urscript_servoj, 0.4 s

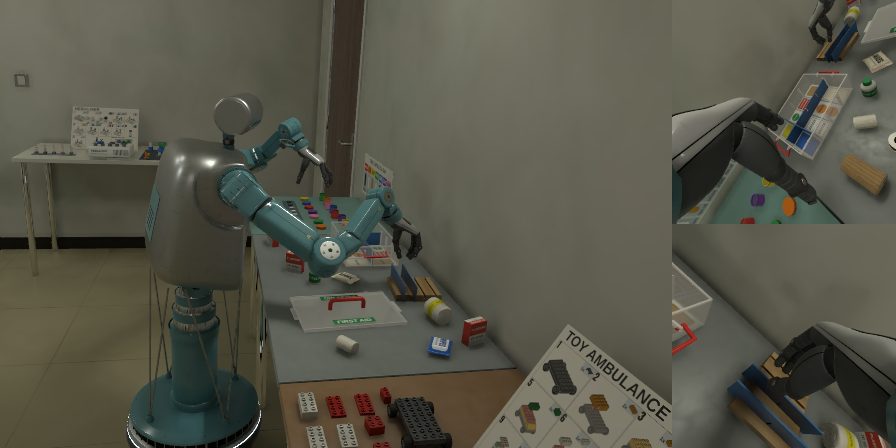R joints 60 39 -29 100 34 -91 36, 622 -303 885, 1 0 -100, 99 -16 1, 17, tips 15 30 125, 21 63 125, 4 63 125. L joints 85 46 -42 125 76 -95 33, 475 159 1018, 0 -1 -100, -82 57 -1, 96, tips 15 12 123, 21 -106 124, 4 -106 125. Torso joints 201. Base. Camera -259 -1683 1482, 40 87 -30, 92 -40 7
servoj([1.0471, 0.6807, -0.5127, 1.7395, 0.5885, -1.5897, 0.6349]) # right
rq_move(209) # right
set_thumb([0.015, 0.030, 0.125]) # right
set_index([0.021, 0.063, 0.125]) # right
set_middle([0.004, 0.063, 0.125]) # right
servoj([1.4776, 0.8067, -0.7362, 2.1860, 1.3277, -1.6570, 0.5789]) # left
rq_move(0) # left
set_thumb([0.015, 0.012, 0.123]) # left
set_index([0.021, -0.106, 0.124]) # left
set_middle([0.004, -0.106, 0.125]) # left
set_torso([0.201])
set_base([0.000, 0.000, 0.0000])

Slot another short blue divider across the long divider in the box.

servoj([1.0407, 0.7215, -0.5109, 1.7171, 0.5575, -1.5925, 0.7051]) # right
servoj([1.4808, 0.8057, -0.7354, 2.1860, 1.3295, -1.6596, 0.5801]) # left
